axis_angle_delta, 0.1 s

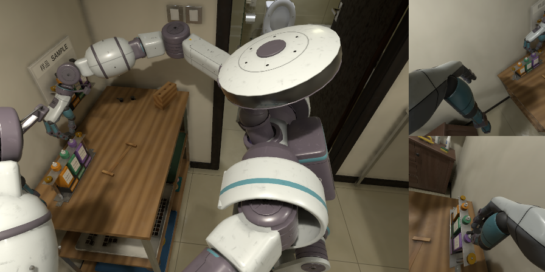R 867 -126 1029, -1 0 -100, 45 89 0, 15, tips 21 38 153, 35 73 155, 9 74 154. L 608 307 1306, 0 0 -100, -100 0 0, 119, tips 22 14 152, 30 -130 154, 6 -130 154. Base. Camera 157 497 1761, 14 -70 -70, -98 -20 1

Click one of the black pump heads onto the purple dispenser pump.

right position: 0.1 -0.1 -0.6; rotation: 0.00 0.00 -1.00 1.5; gripper: 0.0; thumb: 0.2 2.1 -0.7; index: -0.3 -1.2 -0.5; middle: 0.0 -1.0 -0.5
left position: 0.0 0.0 0.0
base: 0.0 0.0 0.0
